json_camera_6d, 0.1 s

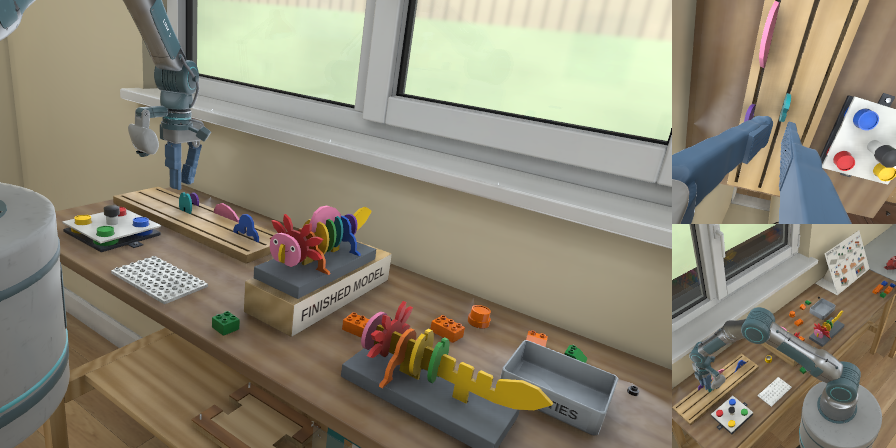R -378 -97 1273, -10 93 35, -59 23 -77, 16. Base. Camera 481, 10 -93 -35
{"arm": {"position": [-0.378, -0.097, 1.273], "rotation": [0.799, 0.286, -0.528, -0.592, 0.228, -0.773], "gripper": 0.016}, "base": [0.000, 0.000, 0.000]}

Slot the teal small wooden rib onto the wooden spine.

{"arm": {"position": [-0.380, -0.073, 1.283], "rotation": [0.800, 0.285, -0.529, -0.592, 0.227, -0.773], "gripper": 0.016}, "base": [0.000, 0.000, 0.000]}
